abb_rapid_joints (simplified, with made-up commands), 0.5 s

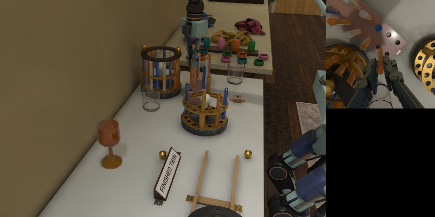R joints 9 37 -2 85 2 58 -67, 580 -96 171, 0 0 -100, -83 56 0, 12. Torso joints 321. Base. Camera 371 1114 669, 23 -83 -51, -96 -27 0
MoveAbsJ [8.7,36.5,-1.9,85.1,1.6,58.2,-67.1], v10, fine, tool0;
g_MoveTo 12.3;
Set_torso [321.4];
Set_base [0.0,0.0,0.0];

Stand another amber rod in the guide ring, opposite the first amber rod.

MoveAbsJ [-2.4,26.6,-1.8,89.3,1.0,64.0,-48.6], v300, fine, tool0;
g_MoveTo 0.0;
